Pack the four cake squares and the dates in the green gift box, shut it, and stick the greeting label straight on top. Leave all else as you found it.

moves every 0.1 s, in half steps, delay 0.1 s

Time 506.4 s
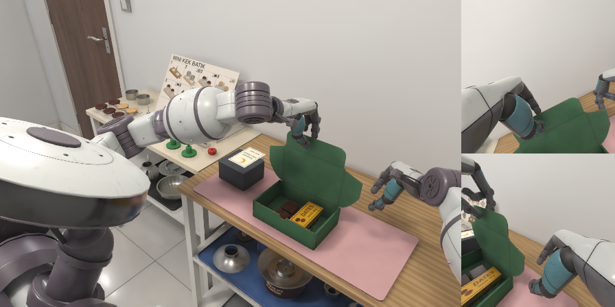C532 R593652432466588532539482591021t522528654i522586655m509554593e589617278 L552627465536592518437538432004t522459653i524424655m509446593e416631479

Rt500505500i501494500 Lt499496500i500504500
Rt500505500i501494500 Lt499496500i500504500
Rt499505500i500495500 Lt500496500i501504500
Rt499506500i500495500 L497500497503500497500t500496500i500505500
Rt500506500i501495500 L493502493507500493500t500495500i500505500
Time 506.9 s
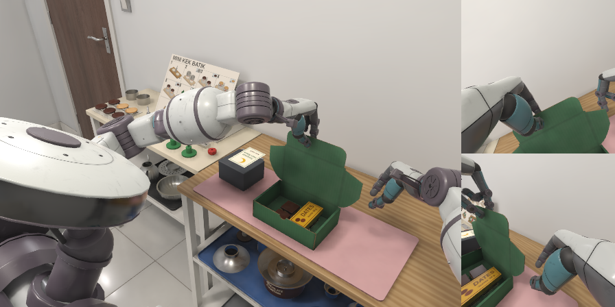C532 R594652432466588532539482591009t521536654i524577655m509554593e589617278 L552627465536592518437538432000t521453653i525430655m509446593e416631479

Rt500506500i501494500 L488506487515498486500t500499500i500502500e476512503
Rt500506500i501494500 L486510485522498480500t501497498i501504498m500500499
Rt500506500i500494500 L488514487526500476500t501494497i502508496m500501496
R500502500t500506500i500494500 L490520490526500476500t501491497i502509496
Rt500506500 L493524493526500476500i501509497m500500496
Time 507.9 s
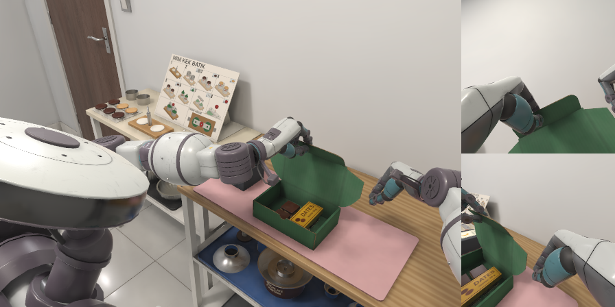C532 R593652432466588532539482591000t521549653i525565655m509554590e589617278 L548633461565557550461582457000t522448651i524431655m509446584e402651477

Rm500500497 L501542501528498474500e485554484
Rm500500497 L503538503526498476500m500500497
L503534506520500484500m500499498
Rt500503499 L504524504515500489500
Ri501496499 L501514504507500493500m500498498
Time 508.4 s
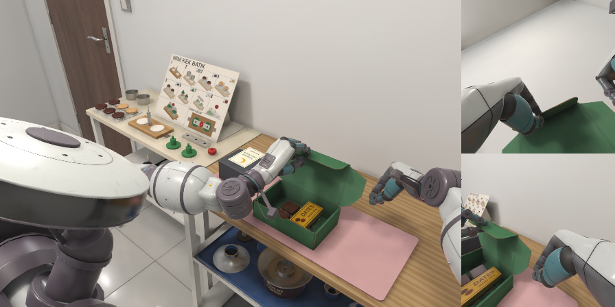C532 R593652432466588532539482591000t521549653i525565655m509554586e589617278 L549640462574532560478595476000t522450652i525431655m509446580e399662473

hold
hold
Ri500497499
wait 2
Ri501497499 L501502501499500501500t500497499i501505498
Rt500503499 L500498500496500504500t500499500i500501500
L494486497488500511500t500501500i500499500
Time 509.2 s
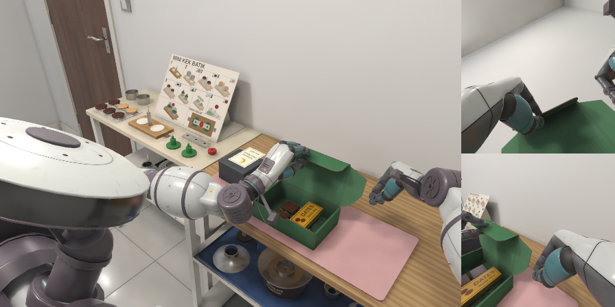C532 R593652432466588532539482591000t521549653i525566655m509554585e589617278 L549641462575529560481596478000t522451652i525431655m509444578e399663473

L489474491481500518500
L488464487475500523500t500501500i500499500e511448517
L489464485472500526500t500502500i500499500e515440519
L486462485473500527500t500503500i499497500e518440516
L485464484473500527500t500503500m500500502e516446515
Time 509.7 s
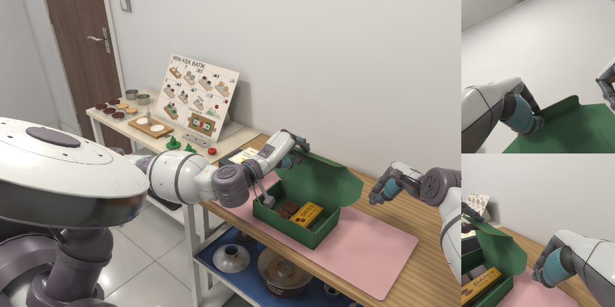C532 R593652432466588532538482591000t521549653i526566655m509554585e589616278 L546634459567553552465585460000t522453653i524429655m509444578e402651477

Rt500502499 L481460479474502524500t500503500i500497500m500499504e515444513
L474460478472502523500t500503501m500502508e511444512
L458462490474508519500i500499500m500502509
L443468512475514515500t500502500
L429484547477520510500t500501500m499499504e379472508
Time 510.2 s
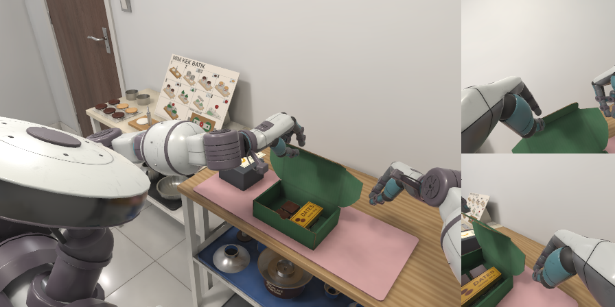C532 R594653432465588532539482591000t521549653i526565655m509554585e589617278 L538626454556575535448565445001t522457653i524426655m509446588e398639480

L424498573476522506500m499500504e354478499
L430516592474522507500m500500503e355484490
L442530597473522509500e376486484
L458542602474520510500m500500501e403488483
L468552603474520510500
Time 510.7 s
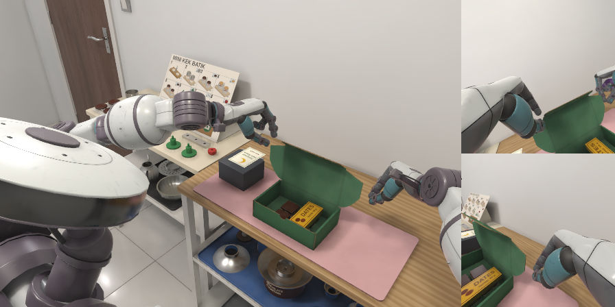C532 R593652432466588532539482591000t521549653i526565655m509554585e589617278 L521629473553585507432547443002t522458653i524426655m509446592e366634478

L478560602473522512500
L488568599473522512500
L510574584475522512500
L529576561478520512500
L538560530484516512500
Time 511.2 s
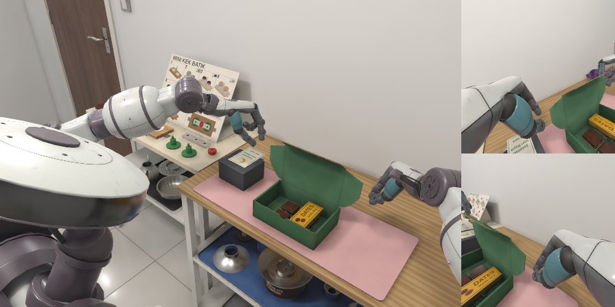C532 R593652432466588532539482591000t521549653i526565655m509554585e589616278 L518646496541588477417526450002t522458653i524426655m508446593e367637478

L534536507490510510500
L520514498496504504500
hold
hold
L500500500500500500500
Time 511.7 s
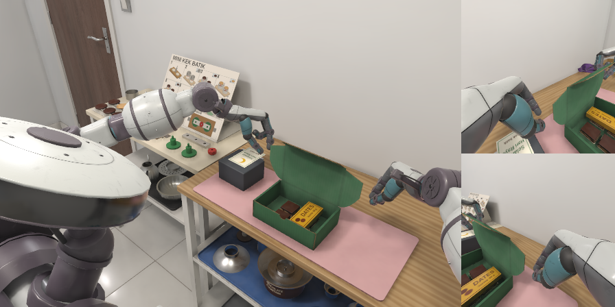C532 R593652432466588532538482591000t521549653i526565655m509554585e589617278 L523653497535588468413518454002t522458653i524426655m508446593e373639479

Rt500503499
hold
Lt500498500i500502500
Lt500495500i501505500
Lt500495500
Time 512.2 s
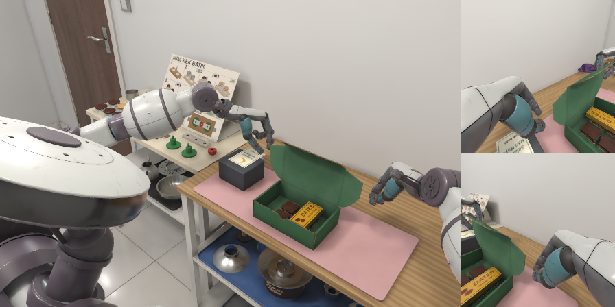C532 R593652432466588532539482591000t521549653i526565655m509554585e589617278 L524653497535588468413518454001t522457653i524427655m508446593e374639479

Lt500495500i501505500
Lt500495500i500505500
Lt500495500i500505500
R499500501 Lt500497499i500503499m500500499
R493500504 L503502494t500493498i501508498m500500497e501494501
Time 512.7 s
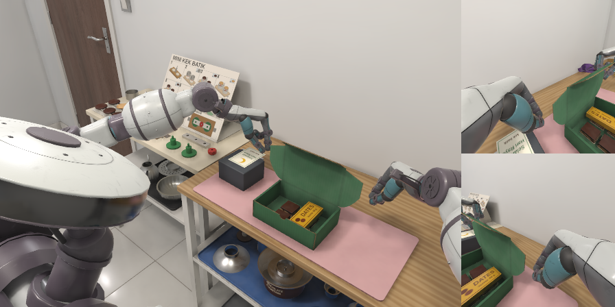C532 R593652432466588532539482591000t521549653i526565655m509554585e589617278 L524653497535588468413518454000t522451654i525433656m508446593e374639479

R486500508 L510504488t500497499i501503499m500500496e504494502
R475500512 L515506478t500496499i500501500m500500498
R468498513 L517506471t500494499i500504499
R463500504 L508504465m500500499
R462500494 L497500462i501504499m500500498
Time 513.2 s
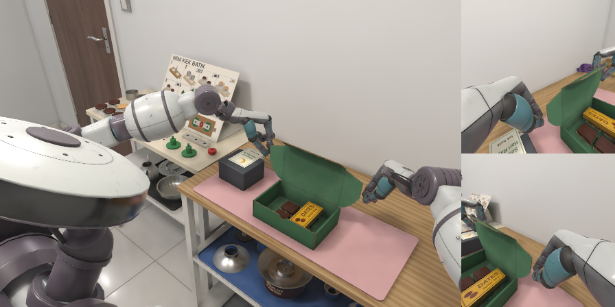C532 R588652435466588532539482591000t521549653i526565655m509554585e589616280 L527654492535588468413518454000t521450654i525434655m508446589e375639479

R462500483t500502499 L487500460t500499499i500501500m501500500
R460498483t502505498i501495498 L486500458500500500500m500500502
R457498488t503509497i501491497m500501497e498492483 L490500457m500500503
R456498494t503509498m500500496e499490493 L496502457t504493499i501504499
R458500498t502507499i500494499m500500496e500494497 L502502458t503491498i501506498m500500499
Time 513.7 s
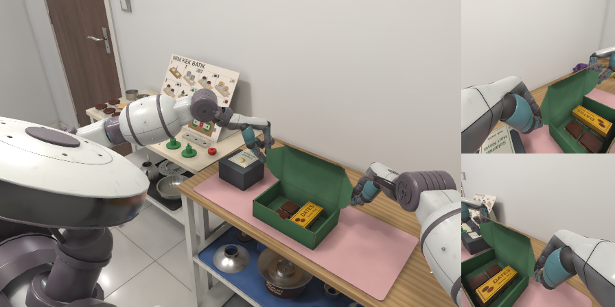C532 R578652431466588532539482590000t520550652i526563654m509555584e588614276 L524654482535588469413518454000t519452653i525435655m509446591e370639478

R459502503t502504499i500497499m500501497e501498504 L509502459t503493499i501504499m500500496
R461498511t503506499i501495499m500501499e501494513 L517498462m500500498e514496503
R465498518t503507498i501494498m500501499 L521500467t502494498m500500499
R472500517t503509498i501492497 L519500474t502498499i500501499m500500501
R482502513t503509498i501491497m500500499 L515500484m500500502
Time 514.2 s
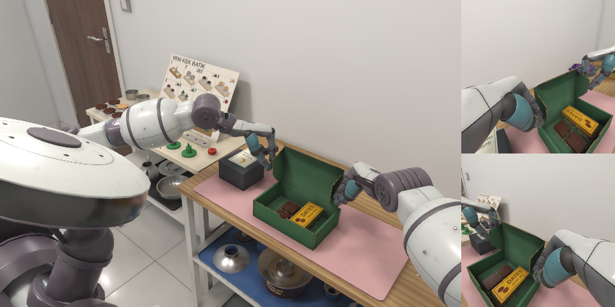C532 R568652434466588532539482591000t519550653i525564655m509556580e589614279 L527654472535588468413518454000t520450654i525435655m509446588e374639479

R491500508t503510497m500500499 L509498492m500500503
Rt503506498i501494498m500501498 Lm500500503
Rt503502499i501498499m500500501
Rm500499503
Rt502502499m500499505 Lm500500501
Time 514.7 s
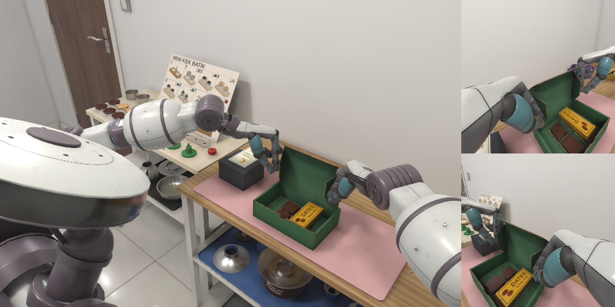C532 R566652435466588532539482591000t519549653i525564655m509556579e589614280 L529654471535588468413518454000t520452654i525437655m509446592e375639479

Rm500499504 Lt502497499i500498501
Ri501498500 Lt501497499i500497501
R506500495t502499500i500502501m500500503 L495502507t501500499i499494501
R515500486t501490500i498511501m500500505 L488502517499502499500t501509500i498487501
R528496477504500502500t501484500i497520501m500500507 L478498529497504494500t501515500i498488500
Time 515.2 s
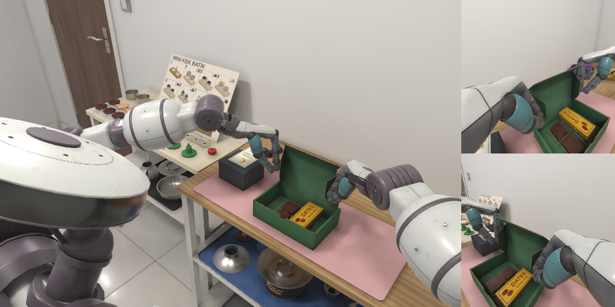C532 R567652434466588532539482591000t520548653i526566656m509555585e589614279 L528654472535588468413518454000t520453653i525435655m509446593e374639479

R539492472510498505500t500485500i497519499m500500506 L473492539498506489500t501514500i498482500
R545484480515492508500i498516497e496518463 L480484543495510483500i498485499
R546478493522490509500t501497501i499508498e497522476 L493476542492512477500t500503500i499493499
R541472511524488511500i500501500 L510472540491512476500
R536474524522486512500i500497500 L524472538490514477500i500501500e524522500
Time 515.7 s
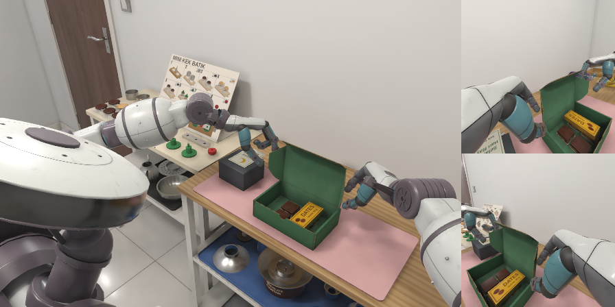C532 R576649430460583539535474590019t521531653i523587654m509555592e588617271 L524651480543582463413527460017t521468653i523415655m509446593e368642477

R525474536521488511500t500501500 L536474527489514480500i500501500
R517480542517490509500 L540478517494510484500
R498486540511492506500i500499501 L540488499496506490500
R484494536 L536496486
R475498529i500499500 L528498474
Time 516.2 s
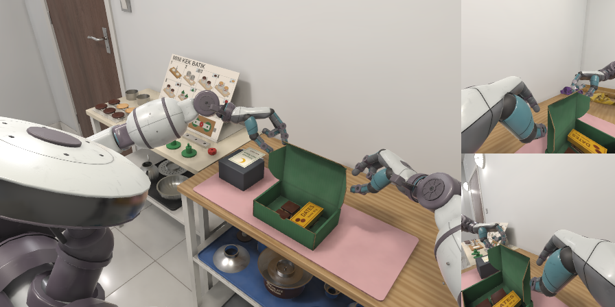C532 R580642440449572547528462588017t521532653i523585655m509555592e589627280 L534644485550572452414538466017t521468653i523416655m509446593e379648477

R469498523e502488517 L522498471
R473498515e501486507 L515500475
R480500511t501501500e501488507 L511500482t501499500
R488500505e500496500 L507500490
Rt502501500
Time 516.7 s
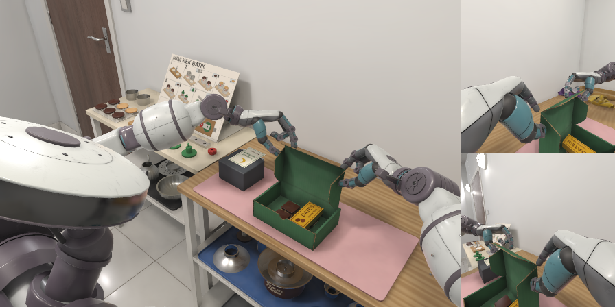C532 R574642445449572547528462588017t520532653i523584655m509555592e589625283 L539644479551572452414538466018t520468653i523416655m509446593e381648478

Rt503501500
Lt502498499
Rt504502500
R492502497 L496502493t503497499
R485504490501500499500 L491504484t503497500
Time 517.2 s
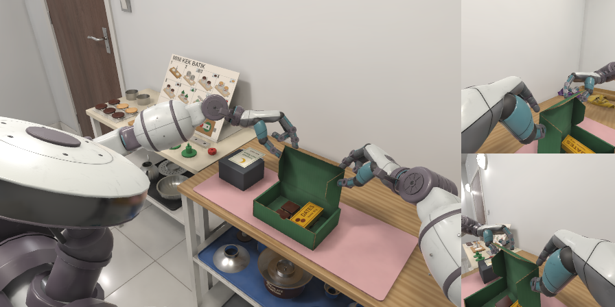C532 R574642444449572547529462588016t520533653i523584655m509555592e589625283 L539644479551572452414538466017t520468653i523416655m509446593e381648478

R474506481503500497500t504501500 L484506474503498497500
R466510472503500497500 L477510464504500496500
R463516466506500497500 L473518459506500495500e459502494
R466520466507500496500 L472524464506500495500t503499500e455502493
R469526469507500493500t501501500 L472528466505500493500
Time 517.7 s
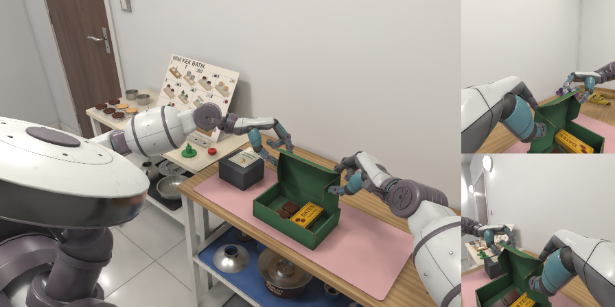C532 R566645437452572551527458586016t523533653i523584655m509555592e588625274 L533648470554572456416543468015t522466653i523416655m509446593e372648476

R470530471507500493500t500501500 L474532469505500493500t501500501
R471536472506498495500e496502469 L476536474507500493500t501501501
R476540474506498495500e495504472 L478538477506500495500t500501500
R481542477501500499500t499500500e495508477 L480542481501500499500t500501500
R488544478494500505500i500498500 L482542487494500505500t499501500
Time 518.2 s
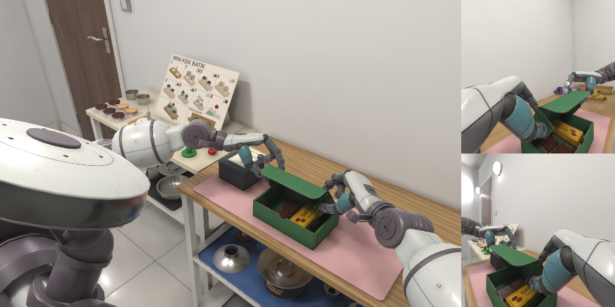C532 R560653431456571554525451584016t523533653i523585655m509555592e587626268 L527656464557571459418548469016t523467653i523416655m509446593e363651474

R494544481485500514500t499500500 L483544494485502514500t499500500
R498544483479500519500i500497500 L485542498479502519500
R505536487481500518500 L489532502481500518500
R506526492484498515500i500496500 L493520504485500514500t500499500
R504508496i500496499 L497504503
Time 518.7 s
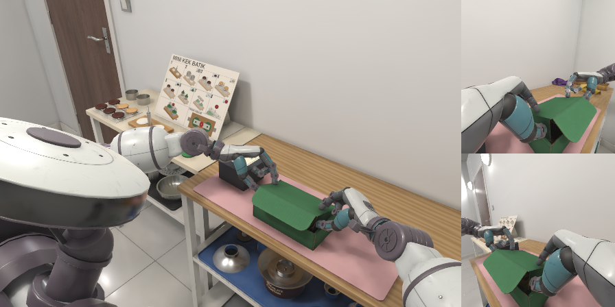C532 R559663426446571544530467590017t521533653i523585656m509555592e586629265 L522666463548571449413532464017t521468654i523416655m509446593e361653473

R503492500500500497500 L500488503501500499500
R503474503507502490500 L504470504510500490500e497488503
R505462506513500488500i500497499 L505458509515500486500t501498499
R514458506516500485500i500501500 L505458517516500485500
R522464507518500484500i499502501 L505466526516500485500t501498499
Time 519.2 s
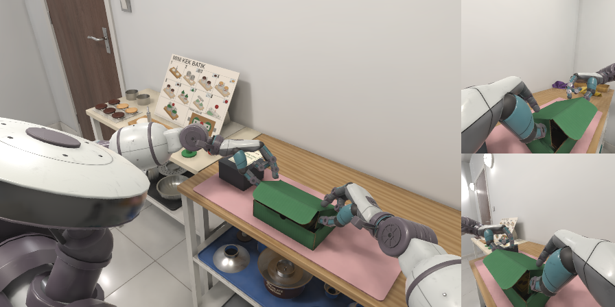C532 R560658427450572548528461588014t521533653i523581654m509555592e586628265 L523660464552572453415540467017t521467653i523416655m509446593e361651473

R528460504512504486500e499484490 L509472536513504491500t500499500
R530452500502508490500i500501500 L515478543510512499500t500501500
R519440496493512493500 L525488542507518507500
R504438496487516495500e500454497 L533498535505522512500
R493430498483522497500e501456507 L540504534505524514500
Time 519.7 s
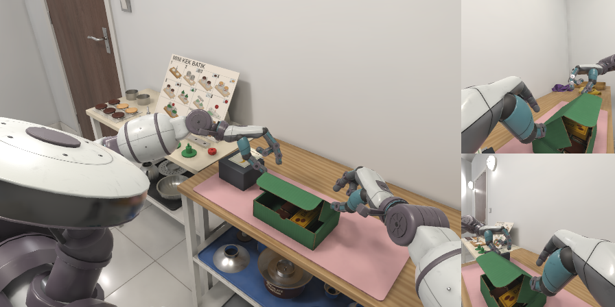C532 R566645427461575553529455585015t521533653i523583655m509555592e586622263 L527654474549575455413545479016t522467653i523416655m509446593e367653474

R479426506477526496500 L550506533508528517500
R462428518476528498500 L558514528511530517500
R444440530476528498500 L564516522513532518500e626472509
R426462538475526499500 L566524512515532519500
R416488545472526502500e505446615 L566522501516530518500
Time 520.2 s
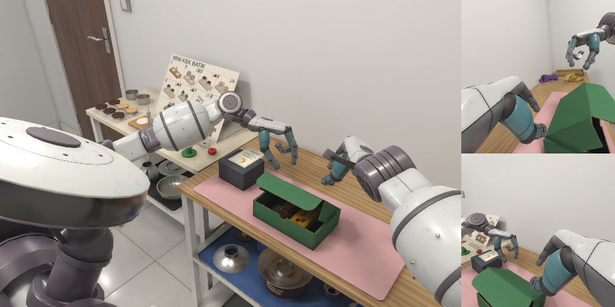C532 R556628432474586544551473582015t521533653i523583655m509555592e588608277 L542659481522585452405530511017t522467653i523416655m509446593e403649477

R416514545470524503500e500448620 L564528490518530516500
R425540542472524505500e496462616 L562532481519530515500
R441554533474520505500e492478603 L558534474519530512500
R462552521479516503500e494490573 L552538465519530512500
R481538509486510502500e496494542 L546542458522530512500
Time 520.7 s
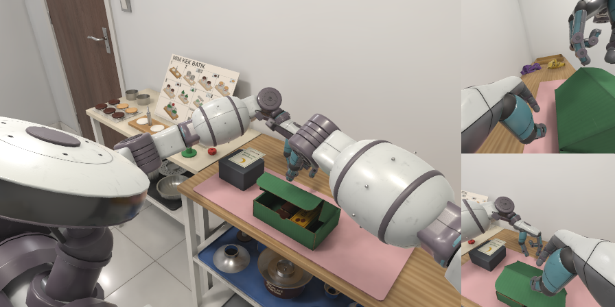C532 R539637441477593528567494574015t521533653i523583655m509555592e587600303 L556668477498593463410515541017t522467653i523416655m509446593e432642472

R491518502e498496518 L537540449521530511500
Re500498506 L529538449519528509500
L520530457517522506500
L512522472511514503500
L505512487504508502500
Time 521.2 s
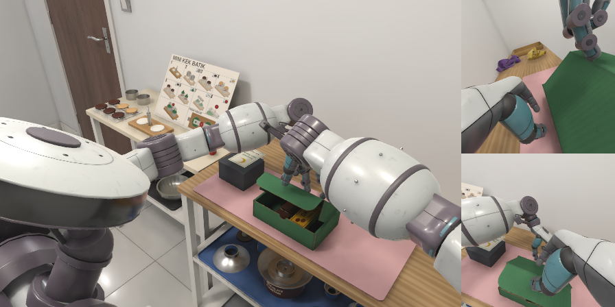C532 R538640441477594526568496573015t521533653i523583655m509555592e587599306 L562677467485596478420501560017t522467653i523416655m509446593e445639467

hold
hold
R500500500
R500504500t500497500i499503500 L499498499
R499510499t500494500i499506500 L497500497
R496520496500502500500t500494500i499506500 L493500495
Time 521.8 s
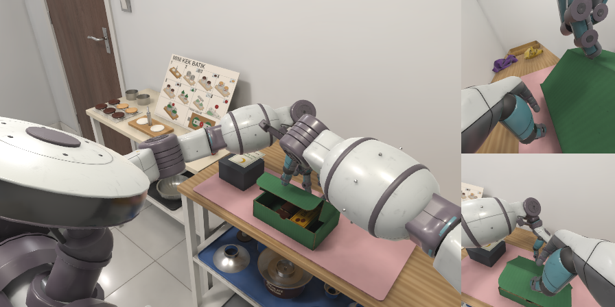C532 R538640441477594526568496573018t521532653i522585655m509555592e587600306 L562677466484597479422501562017t522467653i523416655m509446593e446640467

R494530497 L489500491
R494536497503500497500 L486498488
R496538496507500493500 L489500491
R497538494512500489500 L492500494
R496536496519500482500e503528492
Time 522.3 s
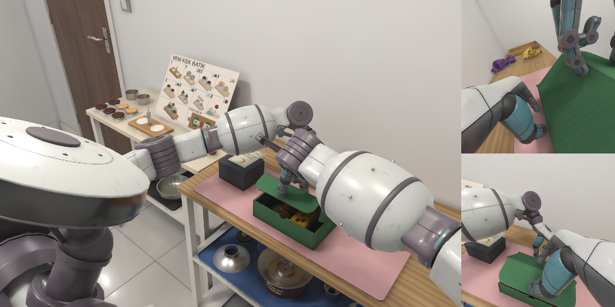C532 R537648440481594529569491572025t521527653i522590655m509555592e588605305 L560677464485597480421501562017t522467653i523416655m509446593e443641468

R497532497523500478500e505528487
R500532500523500478500
R504534504522500480500
R505534506518500484500
R504534504512500489500t499502500
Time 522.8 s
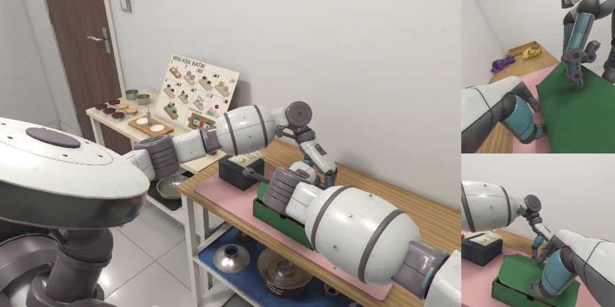C532 R538657441497588547565466568026t522525653i522590655m509555592e589615303 L559677463485597479422501562017t522467653i523416655m509446593e443641468

R500532500509500492500e500526500
R497528497t499503499e499520501
R497522494496500504500e502502496
R500516494487500515500t499503499
R502510496478500520500
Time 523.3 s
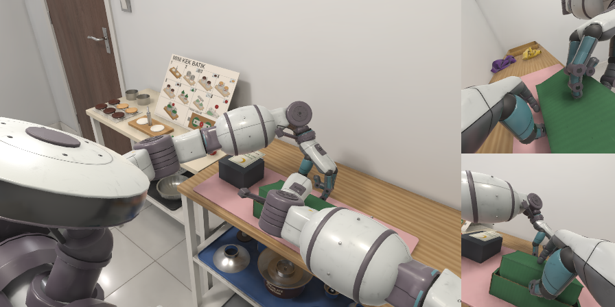C532 R537663440499587548564463568026t521526653i522591655m509555592e589618302 L559677463484597479422501562017t522467653i523416655m509446593e443641468

R503510497475502523500t500502500i500498500
R500512497475500523500t501504500i501494499m500500499
R499516499479500519500t501505500i501491499m500499496e498480510
R496514498485500514500t501506499
R499512499491500508500t500496500i499503500m500500502
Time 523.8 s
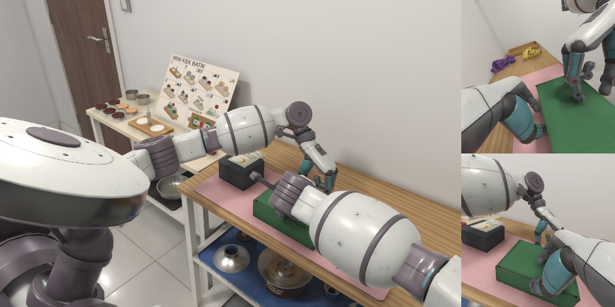C532 R537667439482593531569489572017t522531653i523585654m509554590e588613304 L559677463484597479422501562017t522467653i523416655m509446593e443641468

Rt500494501i499507501m500500503
Ri499507501
Ri499507501m499501501
Ri499507501
hold
Rt500502500i499505501
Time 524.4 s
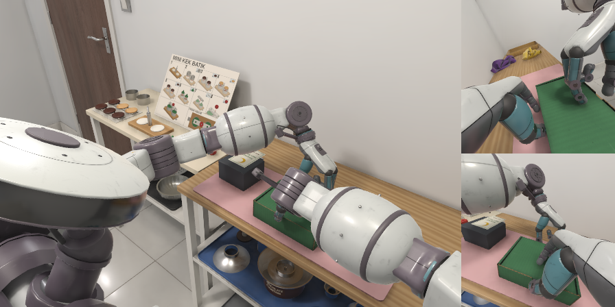C532 R536667438480594529569493572024t521526653i523587654m508555593e588613304 L559677463484597479422501562017t522467653i523416655m509446593e443641468

R510492499497500500500t500506500i500498501 L503494503501496501500
R523476495497498500500t500506500i500496500 L505486509506488503500
R549458485496492501500t500506500i501493500 L504472519510478505500
R575450475494488503500t500505500i501493500e503470435 L499460525511470506500e475462517
R598456467493484501500t499504500i500494500e501474425 L497448532512466508500
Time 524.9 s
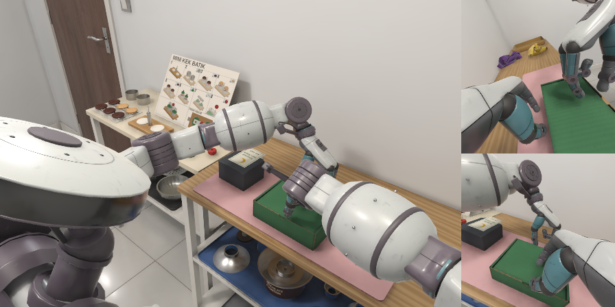C532 R545661435478594524565496576014t522534653i523582655m508555593e589609296 L560672467484597483414494550017t522467653i523416655m509446593e440636470

R607472466493482501500t499504500i500493500e500488429 L491446541514464509500
R597488470494484503500t500505500i501494500e499498441 L487448548512462510500
R573498479496490501500t500505500i501494500 L481452553512462510500
R541498489499494501500t500505500i501493500 L472452556512464510500
R514500495t500505500i500494500 L465456554512466513500
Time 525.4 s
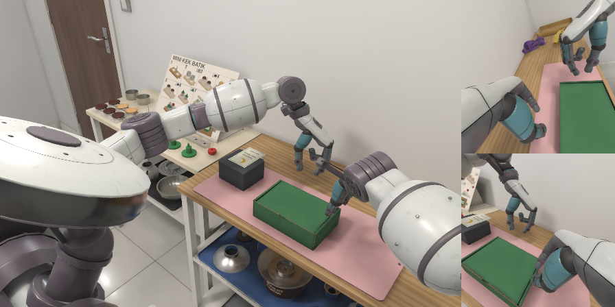C532 R566657428474595517555500583002t521541653i524573656m508555593e589608283 L555659480479597488403482517017t522467653i523416655m509446593e434623474

Rt500505500i500493500 L460460556511464515500
Rt500505500i501494500 L460466556511464515500
Rt500505500 L455472558509464516500
Rt500505500 L455476558508464517500e480462505
Rt500503499i500497499 L455482558505466517500e487462504
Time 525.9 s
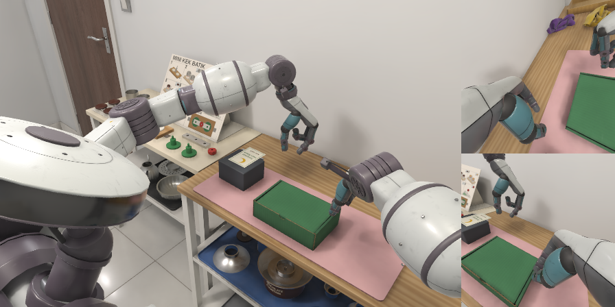C532 R566657428474595517555500583000t521547654i525565655m508555593e589608283 L544650495470595487407468483017t522467653i523416655m509446593e428614476

Rt500503498i500498499m501500498 L457486556505466517500
Rt500502499i500499500m501500499 L455492555505464517500
Rt500504499 L457498554504464519500
Rt500505499i500499500m500499500 L458508552501464518500
Rm500500499 L463516551501466518500
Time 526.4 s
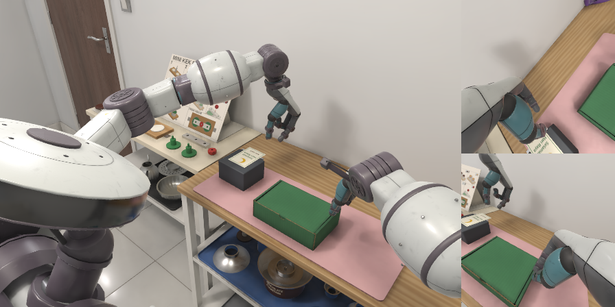C532 R566657428474595517555500583000t521547654i525564655m509555592e589608283 L533648508462590479421457456017t522467653i523416655m509446593e426609477

Rt500505499m500500498 L464528547499466520500
Rt501505499i501496499m500500497 L466534543498466518500e512498495
Rm500500496 L470542538497466517500
Ri501496499 L476546530497466517500
Rt500503499i500498499m500500499 L485544519495472515500
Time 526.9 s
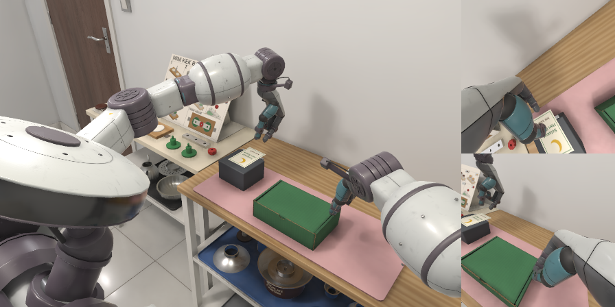C532 R566657428474595517555500583000t521549654i525565655m509555587e589608283 L523655519457583464447445436017t522467653i523416655m509446593e429608476

Rm500500501 L492532512497480511500
Rt500502499i500499500m500500502 L497516506498488507500
Rt500502499i500502500m500500503
Rm500500503
Ri500501500 L500500500
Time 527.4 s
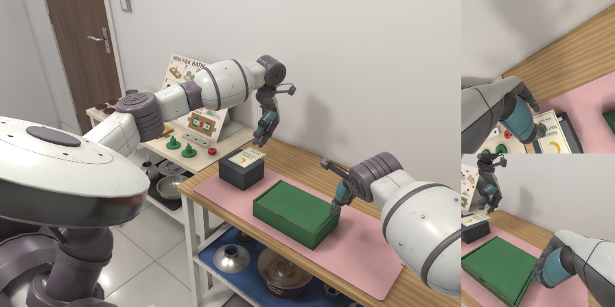C532 R566657428474595517555500583000t521546654i526563655m509554590e589608283 L521661521457579456461439431017t522467653i523416655m509446593e434611474

Rt500503499
hold
hold
L499506501
Rm500500499 L497512503t500499500i500502500
L496520501t500497500i500504500m500500496
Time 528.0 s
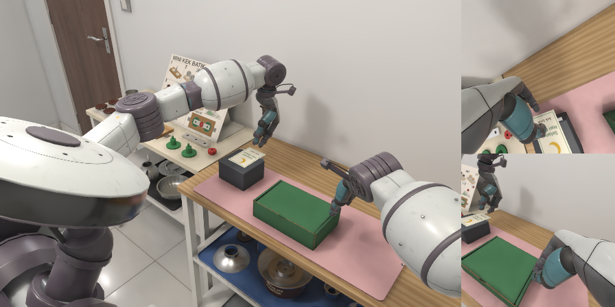C532 R566657428474595517555500583000t521546653i526563654m509555591e589608283 L521662521457579456460440431016t522467653i523416655m509446593e433612474

L494522500500498500500t500501500i500499500m500500501
L493522495t500497500i500503500m500500499
L492518494t500501500i500499500m500500502
L493512493
L495506494
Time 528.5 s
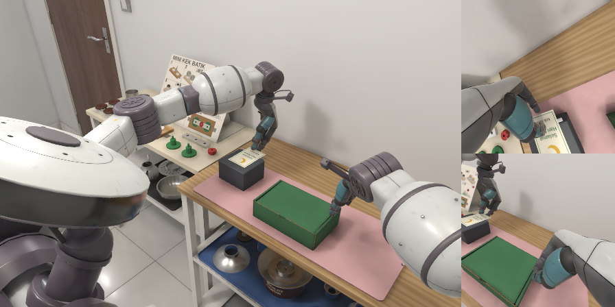C532 R566657428474595517555500583000t521546653i526563654m509555590e589608283 L520667520457579456461440430014t522466653i523418655m509446592e430615475

hold
hold
L500500500
hold
hold
Rt500503499
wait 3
Rm500500499
hold
Lt500501500
Lt500497500i500503500
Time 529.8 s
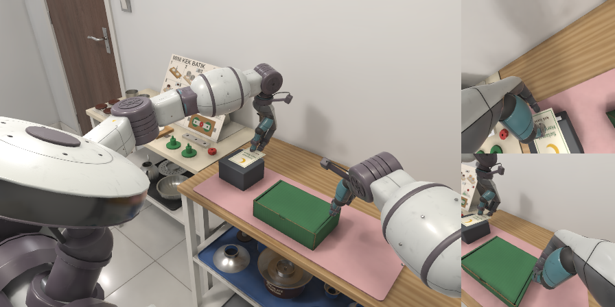C532 R566657428474595517555500583000t521546653i526562654m509555589e589608283 L519668520457579456461440430015t521467653i523417655m509446593e429615476

Li500504500
Ri500503501 Lt500496500
Lt500497500i501504500
Li501504500
Rt500503498i500499499m500500498 Lt500497500i501504500
Rt501504499i501497499m500500497 Li500504500
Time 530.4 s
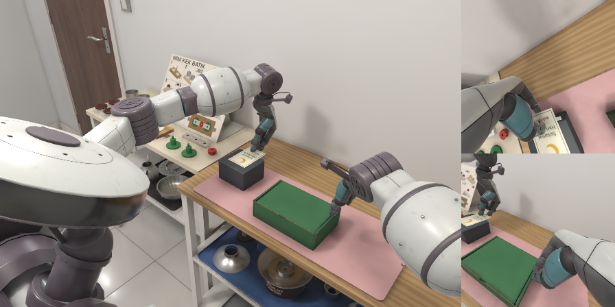C532 R566657428474595517555500583000t521547653i526565655m509555589e589608283 L519668520457579456461440430007t522462653i524423655m509446593e429615476

Rt500503499i500499499m500500497 Lt500497500i500504500
Ri500501500 Lt499497500i500505500
Rt500503499i500502500 Li500505500
Lt500497500i501505500
Lt500497500i501505500
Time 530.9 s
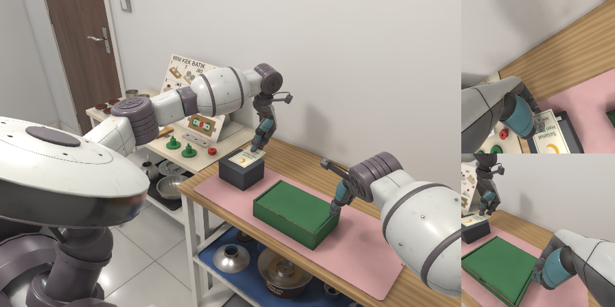C532 R566657428474595517555500583000t521546653i526562654m509555586e589608283 L519668520457579456461440430000t521458653i524430655m509446593e429615476

Lt500497501i500504500
Lt500501500
Lt501498499i501505498m500500499
Lt501494498i502508497m500500496
Lt500492497i501507497
